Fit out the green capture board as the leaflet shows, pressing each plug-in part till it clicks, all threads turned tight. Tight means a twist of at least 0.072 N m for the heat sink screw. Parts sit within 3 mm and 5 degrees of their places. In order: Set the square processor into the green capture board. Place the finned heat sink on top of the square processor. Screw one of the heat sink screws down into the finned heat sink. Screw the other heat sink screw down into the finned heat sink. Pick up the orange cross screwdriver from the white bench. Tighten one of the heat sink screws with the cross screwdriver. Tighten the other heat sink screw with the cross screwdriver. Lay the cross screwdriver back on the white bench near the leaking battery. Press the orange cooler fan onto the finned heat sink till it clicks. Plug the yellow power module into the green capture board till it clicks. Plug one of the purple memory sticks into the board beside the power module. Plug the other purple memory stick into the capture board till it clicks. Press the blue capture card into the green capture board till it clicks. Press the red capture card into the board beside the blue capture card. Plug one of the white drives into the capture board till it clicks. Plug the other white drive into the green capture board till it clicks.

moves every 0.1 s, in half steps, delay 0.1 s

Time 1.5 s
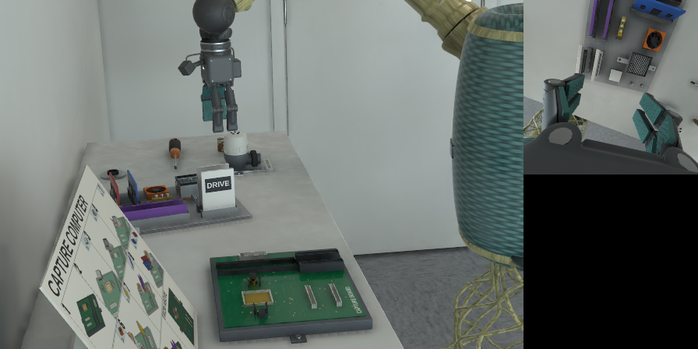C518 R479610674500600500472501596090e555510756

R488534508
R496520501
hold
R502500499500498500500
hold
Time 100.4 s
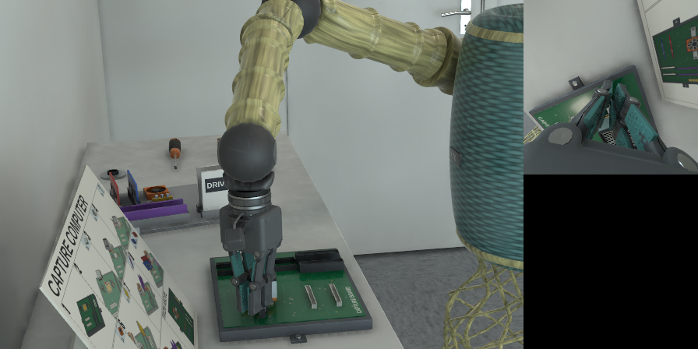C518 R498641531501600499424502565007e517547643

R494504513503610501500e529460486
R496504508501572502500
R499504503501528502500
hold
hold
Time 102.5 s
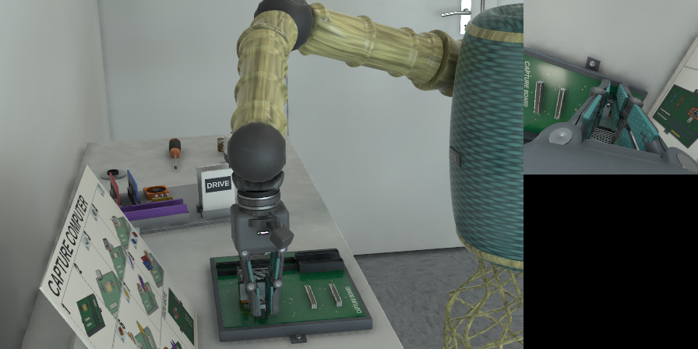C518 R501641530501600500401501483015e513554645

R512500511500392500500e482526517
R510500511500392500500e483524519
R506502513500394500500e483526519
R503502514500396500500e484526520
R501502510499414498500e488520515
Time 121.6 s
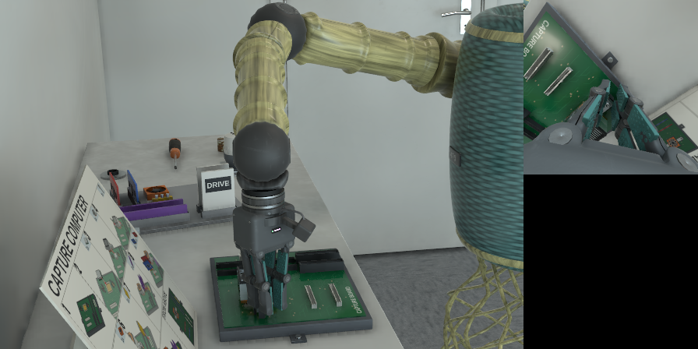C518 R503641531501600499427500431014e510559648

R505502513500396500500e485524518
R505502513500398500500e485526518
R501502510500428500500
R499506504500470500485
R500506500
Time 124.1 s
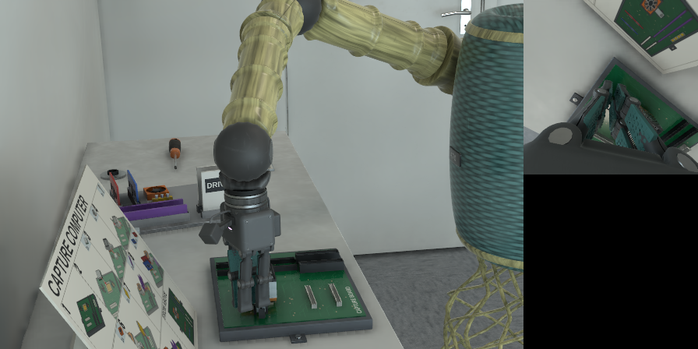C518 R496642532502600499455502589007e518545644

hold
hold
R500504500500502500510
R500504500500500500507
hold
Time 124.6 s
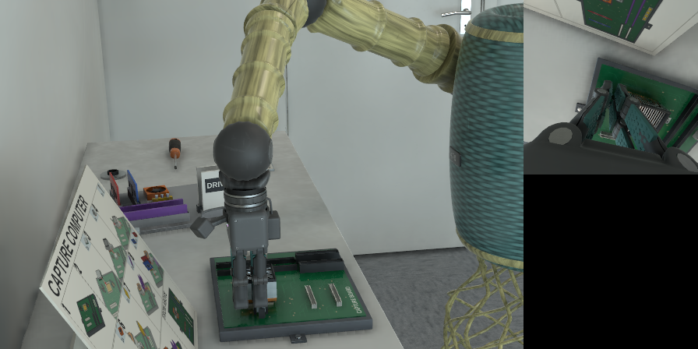C518 R496642533501600500488500599008e520542643

R500504500
hold
R501502496498468501500
R504498488498422501500e483528506
R506498487500398500500e479538505
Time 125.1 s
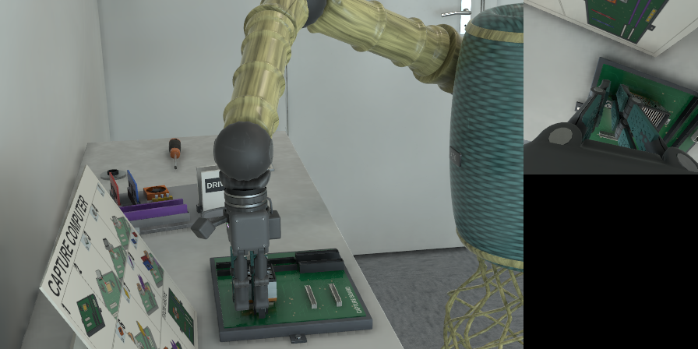C518 R496641533501600500479501598015e519542643

R509498489500392500500e480538503
R511498490500392500500e483534506
R514500491498390501500e483534506
R515500495498390501500e484530508
R515500499500392500500e484530510
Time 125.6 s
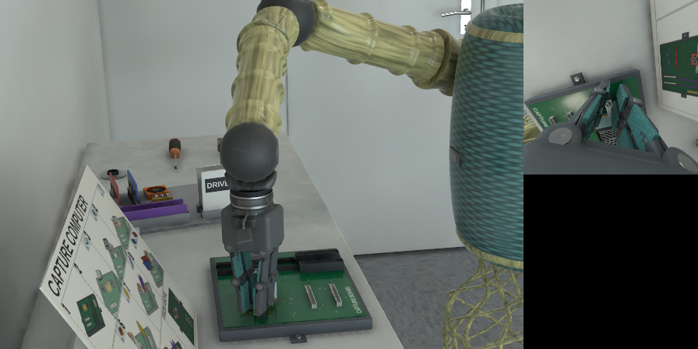C518 R499641530501600500406501534015e514552645

R516500503500392500500e484528510
R516502505500392500500e485526512
R513502506500404500500e487522511
R506506504500446500500e492516507
R501506502500484500485
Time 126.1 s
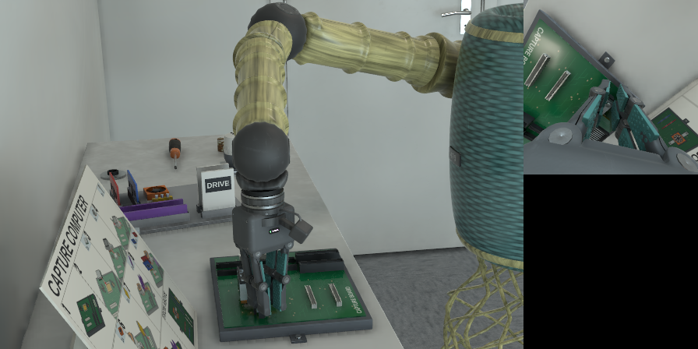C518 R503641531501600500420501440015e510560648

R500506500500498500500
hold
hold
R497504499500516500500
R494504496500556500500e507490491
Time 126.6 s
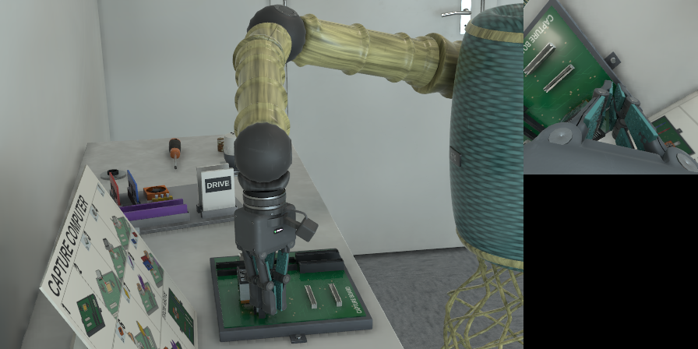C518 R503641531501600500425500434007e510560648

R489504493500594500500
R485504494500610500500e513478489
R485504499500612500500e512478492
R484504501500612500500e514472493
R485504505500612500500e516468492
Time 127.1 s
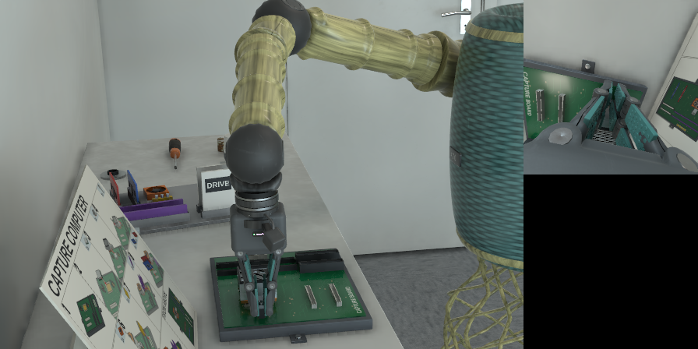C518 R500641530501600500400501506008e513555645

R488504508501612502500e517466494
R489504510501612502500e518464496
R491504511501612502500e521460493
R494504513501610502500e523460492
R497504510501578502500
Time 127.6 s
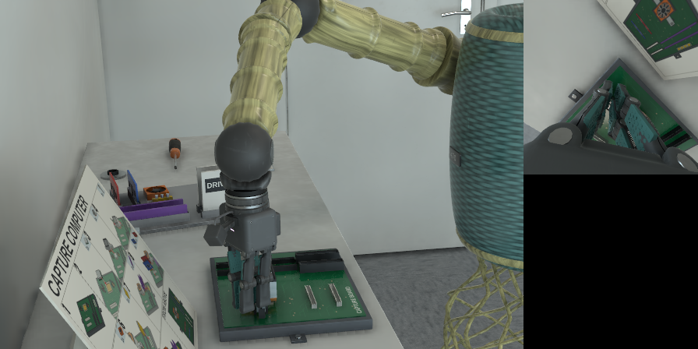C518 R496642532501600499454501589007e517546644

R499504504500536500500
hold
hold
R502504499500500500510
R502504499500500500507
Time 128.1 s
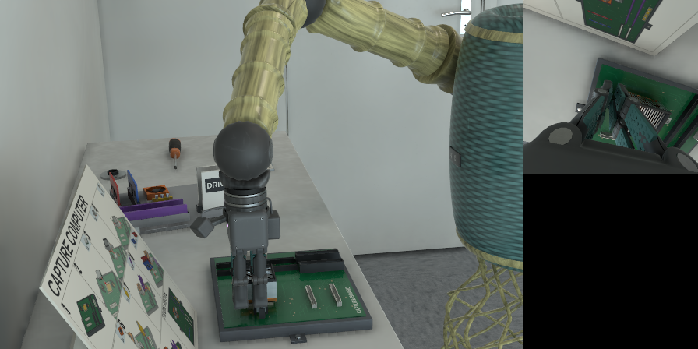C518 R496642533501600499488501599008e519542644

hold
hold
hold
hold
R500492500
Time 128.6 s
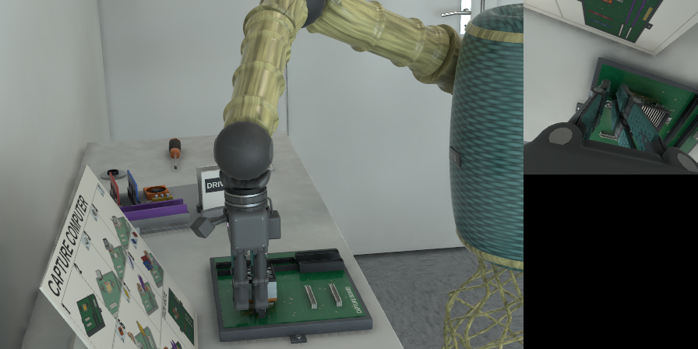C518 R496641533501600499488501599015e519542643

R499474503
R494452515500498500500
R491438535500494500500e497464541
R484440569500490500500e485458573
R477448599500486500540e479456598
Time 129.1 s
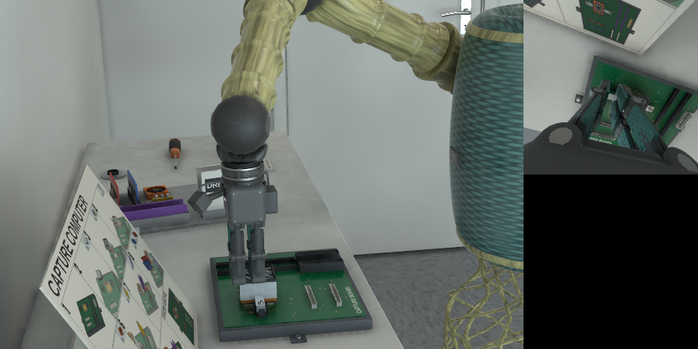C518 R495631539501600499485501599015e520537648

R473458617500484500540e478458613
R471468624502482499540e480466619
R470474627502480499527e482474620
R470478629501480497500e485482622
R469480629502478499500e489488622
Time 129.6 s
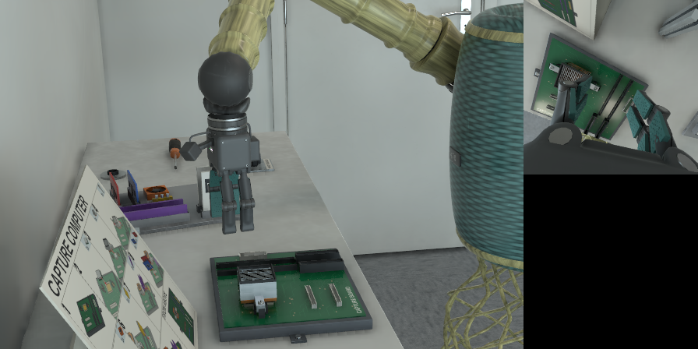C518 R488621571500600499468501595070e515526679

R469484629502478499500e493492621
R470488629502476499500e498498621
R470488629502476499500e501504620
R470490629502476499500e507508618
R470490629502476499500e511512619
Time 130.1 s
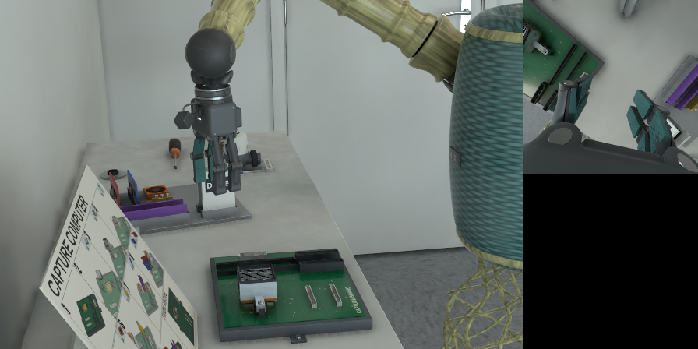C518 R481617603500600499450501587070e514524713

R470492629502474499500e515516617
R469494631502474499500e520520614
R469494631502474499500e523522610
R469496631502474499500e526526607
R470496629502472499500e531528603
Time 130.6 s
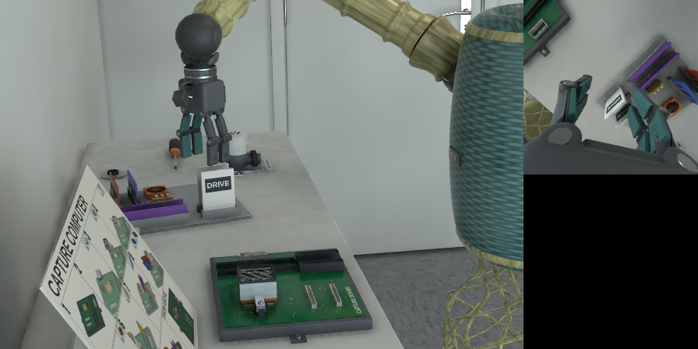C518 R473615638500600499431501572070e520529745

R470498629502472499500e534534598
R470498629502474499500e537534595
R469500631502474499500e540536590
R470500629502472499500e541536583
R470502629502472499500e544536578
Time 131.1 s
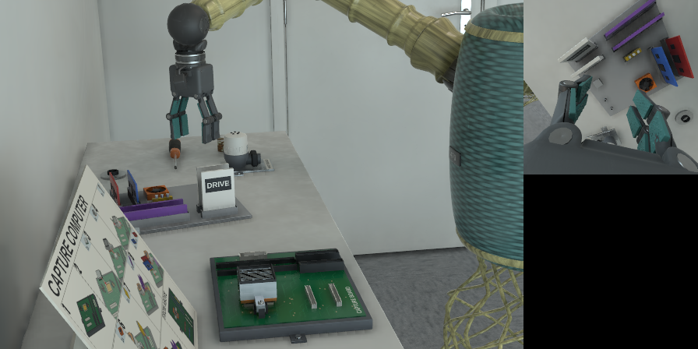C518 R465614677501600499413501550070e530538773

R469502629502474499500e544536574
R469502629503476501500e544534567
R470502629503476501500e542536562
R470502629502474499500e544538559
R471506631502474499500e541536551
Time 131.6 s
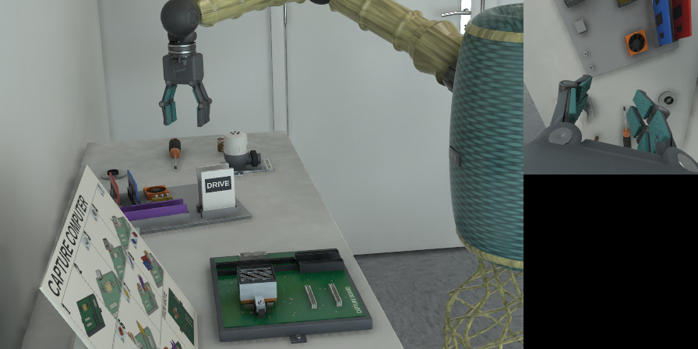C518 R458615708500600499405500530070e543548793

R470508629502476499500e539534546
R470506629503478501500e535532541
R470508629503478501500e531532536
R470512629502478499500e529528530
R470514627502480499500e523526524
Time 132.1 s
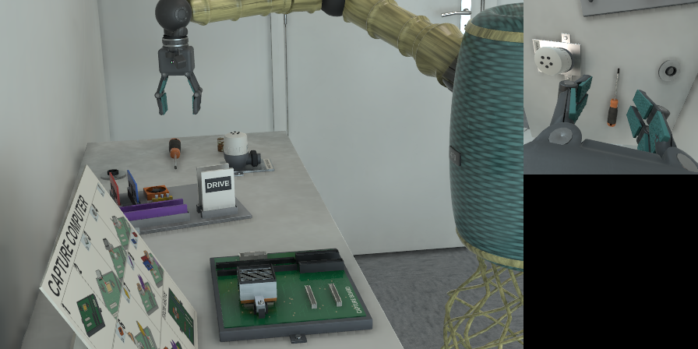C518 R450617747500600499400500505070e554558805

R471514624503482501500e520524521
R473518619503484501500e517524518
R476522608503486501500
R479524592502488499500
R484522571502490499500
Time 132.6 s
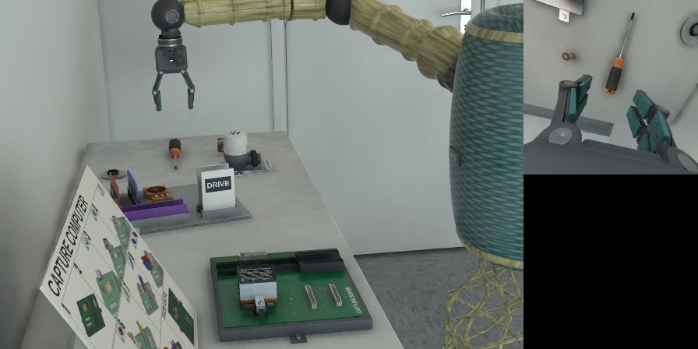C518 R444622777500600499400500491070e559564811

R488522551503492501500
R491522530
R494520515503498501500
R499510504
hold
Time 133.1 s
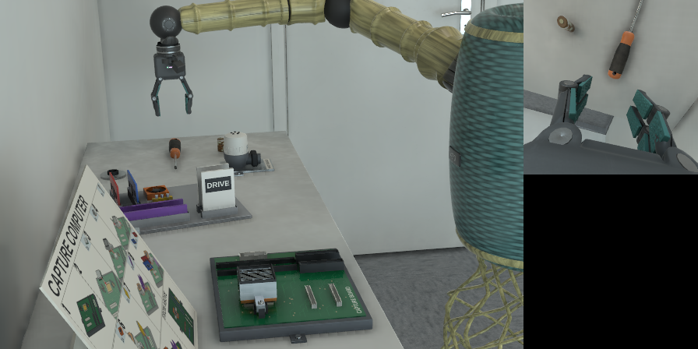C518 R441629790500600500401500484070e559567811

hold
R499498498
hold
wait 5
R501498496
hold
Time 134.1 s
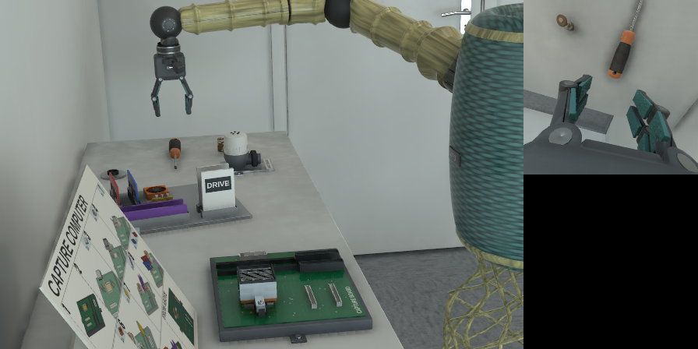C518 R441629790500600501401500484070e559567811

hold
hold
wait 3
R501506496500500500478
R501516491500502500500
R502528487500504500500
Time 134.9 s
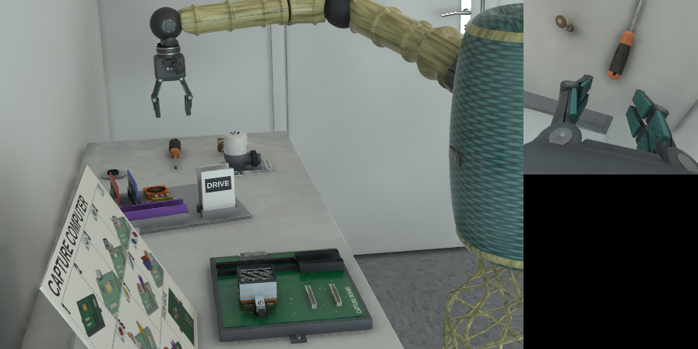C518 R441629789500600500401500484068e558567811

R502538487500504500500e499516503
R502546489500504500500e497522503
R501550491498504501500
R500548494
R501542497
